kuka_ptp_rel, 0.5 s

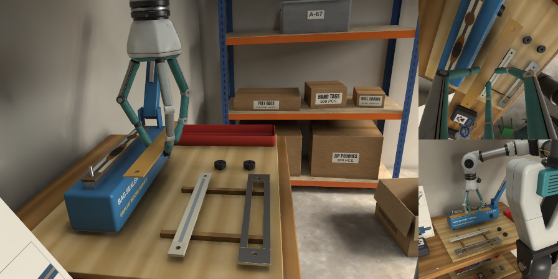R joints 95 18 -106 82 -84 76 62, 535 25 135, 1 0 -100, -100 -1 -1, 38, tips 0 -28 199, 20 13 199, -20 13 198. Torso joints 446. Base. Camera 351 551 349, 18 -91 -36, -98 -17 -6

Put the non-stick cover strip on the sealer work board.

PTP_REL {A1 -4.43, A2 -2.58, A3 -3.31, A4 10.12, A5 -7.54, A6 -5.15, A7 14.39}
GRIP(22.8)
